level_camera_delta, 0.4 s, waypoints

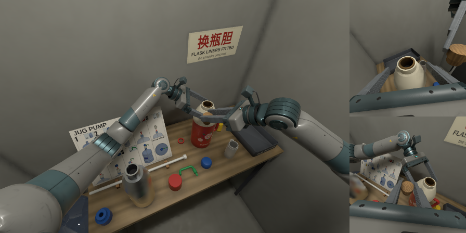R 133 426 428, -59 58 56, 69 0 72, 40. L 159 500 547, 86 51 -1, -2 0 -100, 128. Base. Camera 765, 0 71 70, 100 0 0

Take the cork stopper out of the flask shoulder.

R452569408500468500490 L479468499501501502501 B500500500
